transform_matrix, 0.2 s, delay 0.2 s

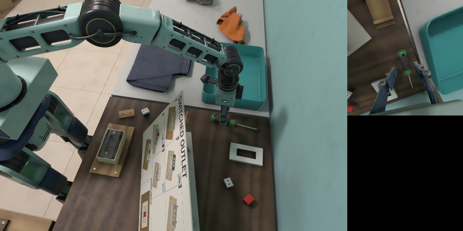R 714 194 869, 13 5 -99, 11 99 7, 57. Base. Camera 611 -327 1601, -10 54 -83, 98 18 -1
matrix: -0.986 0.109 0.127 0.714 0.116 0.992 0.051 0.194 -0.121 0.065 -0.991 0.869; gripper: 0.057
base: 0.000 0.000 0.000

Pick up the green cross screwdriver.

matrix: -0.986 0.110 0.129 0.712 0.117 0.992 0.051 0.195 -0.122 0.065 -0.990 0.862; gripper: 0.044
